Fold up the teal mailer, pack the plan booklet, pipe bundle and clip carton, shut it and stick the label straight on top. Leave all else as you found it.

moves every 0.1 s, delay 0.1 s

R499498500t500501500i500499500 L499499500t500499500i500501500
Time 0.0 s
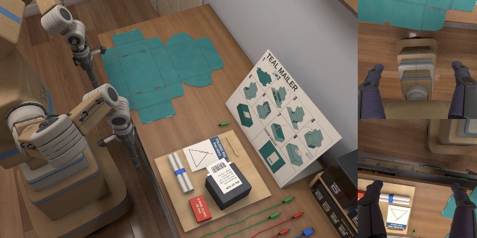C557 R452758383500600500451500587126t500426646i500574647e430661339 L411754460500600500549500413126t500575646i500426647e379670503

Rt500512500i500488500 L498500508499492498500t500488500i500512500
L498501519499479494500
R498499501t500510499i500490499 L498502527498470492500t500489500i500511500e491498529
Rt500507499i500490499 L498503528497468492500t500493500i500511500e489497528
Rt500506500i500489500 L498503527498468492500t500494500i500511500
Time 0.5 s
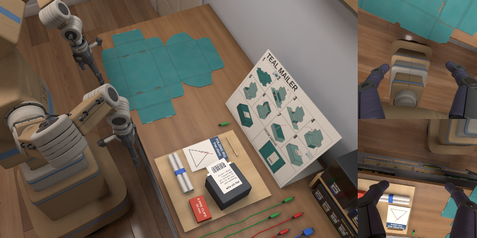C557 R452758383500600500451500587106t500439646i500561647e430661338 L411755468508600499574493433106t500561646i500439647e377670511

Rt500506500i500488500 L498503528498467492500t500495500i500511500
Rt500506500i500488500 L498503528498467492500t500494500i500511500
Rt500507500i500488500 L498502527498468492500t500493500i500511500
Rt500508500i500488500 L498502527498468492500t500492500i500511500e490496512
Rt500508500i500488500 L498503527498468492500t500492500i500511500e489491507
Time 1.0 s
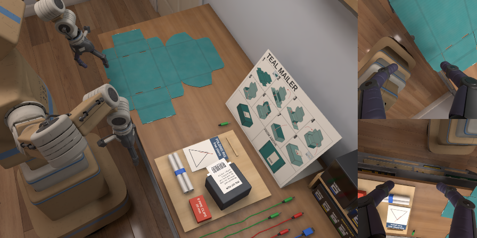C557 R452758383500600500451500587077t500449646i500543647e430661338 L411757482522597504597478487078t500551646i500456647e373672524

Rt500508500i500488500 L498503527498468492500t500492500i500512500e492495506
Rt500508500i500488500 L498503528498467492500t500492500i500512500
Rt500508500i500488500 L499502527497468491500t500493500i500512500e493497505
Rt500512500i500488500 L498503528495469490500t500489500i500513500e490495507
Rt500512500i500495500 L498503527492470489500t500488500i500506500e488500515
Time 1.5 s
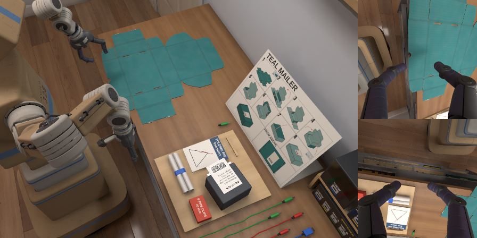C557 R452758383500600500451500587050t500460646i500527647e430661338 L411759496531594514586466538052t500540646i500471647e368669528

Rt500512500i500495500 L498503528490471488500t500488499i500506499
Rt500512500i500497500 L498503528489472487500t500487499i500504499
Rt500503499i500493498 L498502527488473486500t500496499i500508498
Rt500513495i500477491 L498503528488472485500t500487495i500523491
Rt500505499i500494498 L498503528488472486500t500497499i500504499
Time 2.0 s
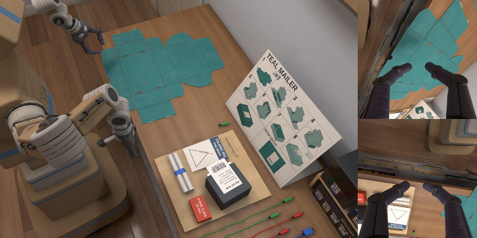C557 R452758383500600500451500587024t500478646i500518646e430661338 L411761511543589517545463581024t500523646i500482646e360672539

Rt500514496i500485493 L498503527488472487500t500486496i500515494
Rt500498503i500512505 L498503527488472486500t500502503i500488505e489510514
L499503527489471486500e493508511
L499503527489472486500t500506503e494509510
Rt500497501 L499503527488472486500
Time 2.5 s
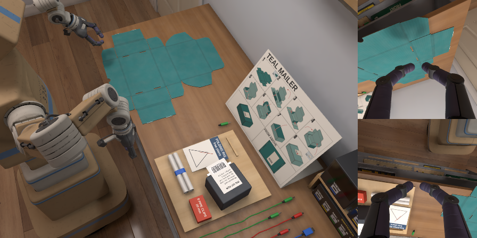C557 R452758383500600500451500587015t500483646i500514646e430661338 L411763527555580525484481597016t500518646i500485646e354677548

L498503526488472486500
L498502520492479490500
Ri500501500 L499500509497490495500
hold
L499499499500500500500
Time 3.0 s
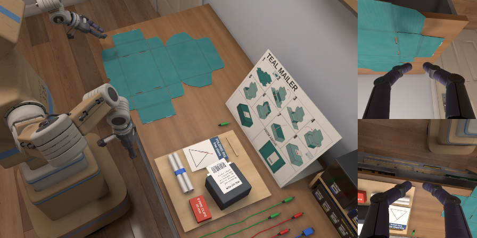C557 R452758383500600500451500587020t500481646i500517647e430661338 L411765537558574533450500587020t500519646i500482647e352681552

hold
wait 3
R499498500
R498497500 L498497500
hold
hold
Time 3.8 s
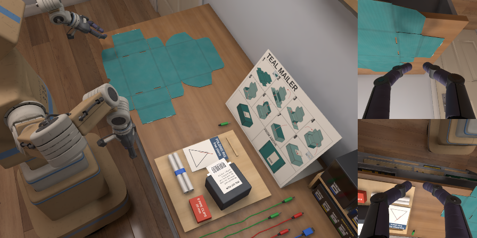C557 R452757383500600500451500587020t500481646i500518647e430661338 L411765537558574533450500587020t500519646i500482647e352681552

L499499499
hold
hold
R500498499500501499500
R503498497502503498500
R507497494504505497500
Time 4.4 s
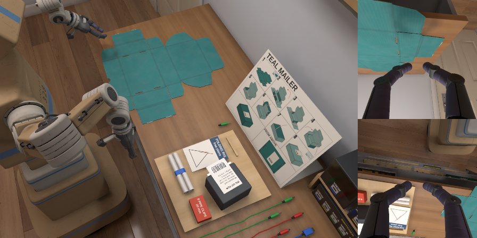C557 R452757383500600500451500587020t500481646i500518647e429661338 L411765537558574533450500587020t500519646i500482647e352681552

R512497491505507496500e493507484
R515497489506509495500e491508482
R517498487508512493500e490513476
R518500485510514493500e489519471
R519503485511514493500e489525470
